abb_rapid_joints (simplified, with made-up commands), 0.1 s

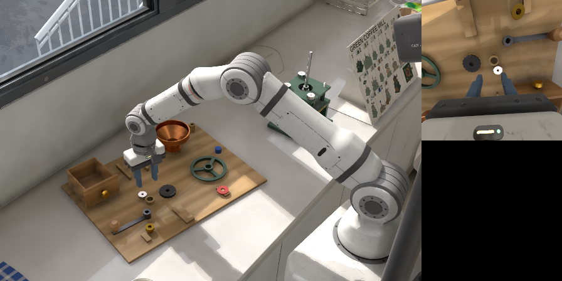R joints -16 55 78 -1 47 29, 678 181 77, -1 -1 -100, 21 98 -1, 42. Torso joints 536. Base. Camera -281 953 1233, 52 -57 -64, -73 -69 2
MoveAbsJ [-16.4,55.0,78.0,-0.6,47.5,28.8], v10, fine, tool0;
g_MoveTo 41.7;
Set_torso [536.2];
Set_base [0.0,0.0,0.0];

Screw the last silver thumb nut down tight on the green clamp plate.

MoveAbsJ [-17.4,57.6,76.5,-0.2,46.1,29.5], v200, fine, tool0;
Set_base [-0.2,0.0,0.0];
